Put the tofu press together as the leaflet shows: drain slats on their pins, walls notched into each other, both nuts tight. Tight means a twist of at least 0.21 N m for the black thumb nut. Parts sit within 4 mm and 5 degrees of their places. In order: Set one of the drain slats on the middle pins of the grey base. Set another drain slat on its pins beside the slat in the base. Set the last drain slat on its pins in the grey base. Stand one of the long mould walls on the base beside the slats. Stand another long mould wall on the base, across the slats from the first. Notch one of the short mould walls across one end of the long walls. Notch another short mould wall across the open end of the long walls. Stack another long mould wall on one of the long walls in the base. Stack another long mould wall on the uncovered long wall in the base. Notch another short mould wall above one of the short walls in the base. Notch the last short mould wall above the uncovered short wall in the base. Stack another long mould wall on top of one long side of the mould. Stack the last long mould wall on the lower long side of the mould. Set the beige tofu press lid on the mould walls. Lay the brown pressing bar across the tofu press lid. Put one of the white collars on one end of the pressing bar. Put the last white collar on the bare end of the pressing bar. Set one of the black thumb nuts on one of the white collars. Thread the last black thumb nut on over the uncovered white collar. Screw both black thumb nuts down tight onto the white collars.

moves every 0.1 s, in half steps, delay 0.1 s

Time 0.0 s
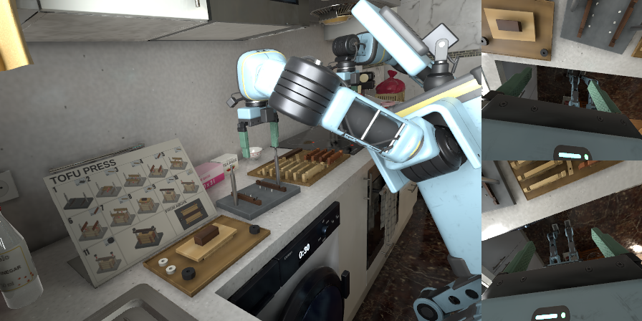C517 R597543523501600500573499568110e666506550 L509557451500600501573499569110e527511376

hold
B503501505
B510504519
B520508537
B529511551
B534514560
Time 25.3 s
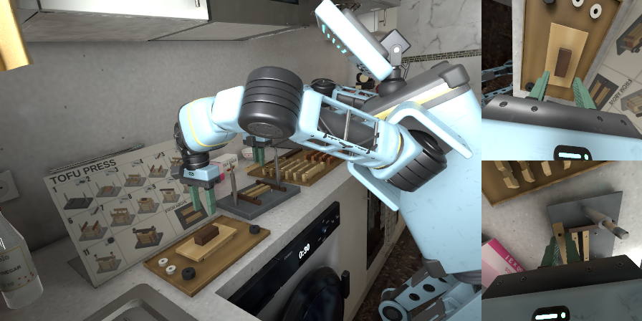C517 R511589515501600501570500429015e579529548 L466589428500600500421500561046e512514370

R525530391499506499500
R521554419
R513562452499504501500
R506548478499502501500
R502530494
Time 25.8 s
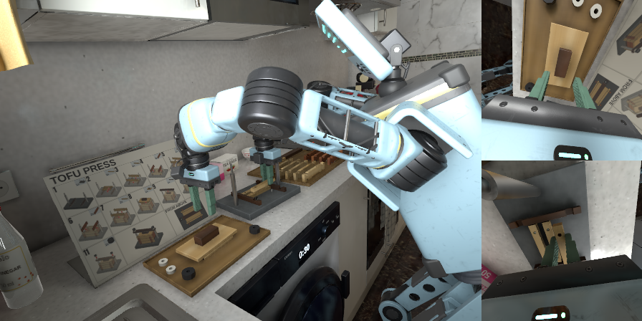C517 R516601496501600501568500426015e574532542 L466589428500600500421500561046e512514370

hold
R500502500
hold
hold
R499506501
R499512501500502500500
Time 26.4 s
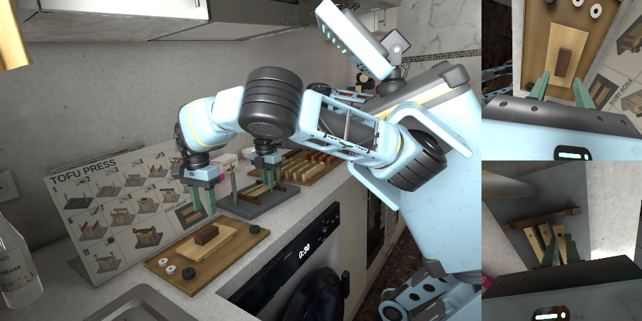C517 R516603496501600501568500426015e574533542 L466589428500600500421500561046e512514370

R501516501
R500516500
R500518500
R500518500
R500512500
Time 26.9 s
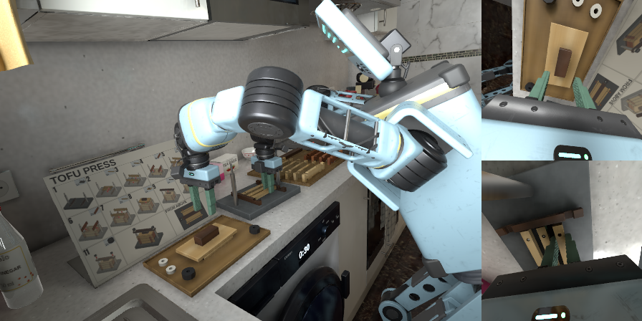C517 R516608496501600501567500426015e574535542 L466589428500600500421500561046e512514370

hold
hold
R500502500501500499510
R500502500501500499507
hold
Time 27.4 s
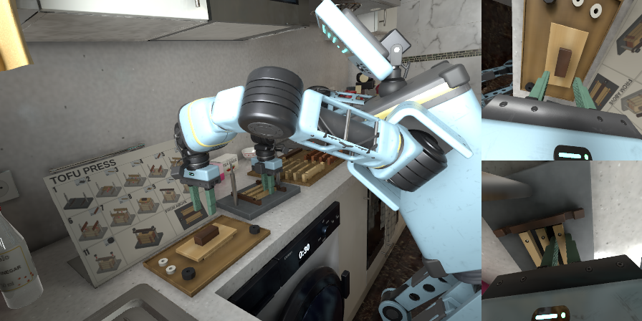C517 R516608496501600501567500426022e574536542 L466589428500600500421500561046e512514370

hold
R500498500
R500488500
R501476501
R503456503
R510440506500500500506
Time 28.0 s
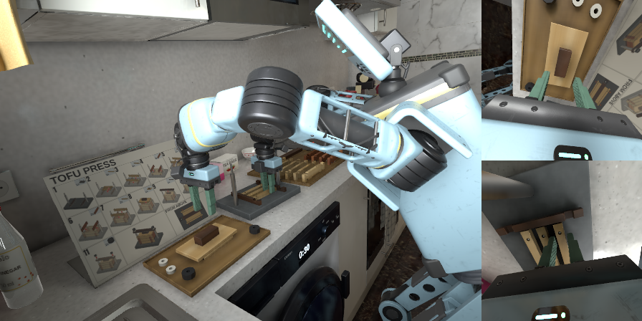C517 R516606496501600501567500426022e574535542 L466589428500600500421500561046e512514370

R534426516500498500500e534448525
R560424529500496500500e551444542
R585444543500494500500
R601476555499494499500
R603496562499494499500
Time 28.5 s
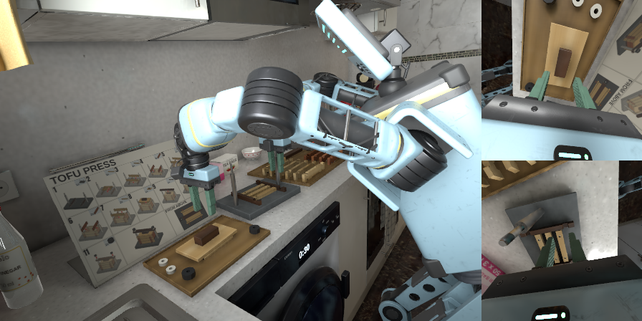C517 R528589502500600501569501428028e585523552 L466589428500600500421500561046e512514370

R601508571
R584514586500496497500e595510571
R565516601500494497500e596518564
R535514614500494500500e585524552
R508514617500494500500
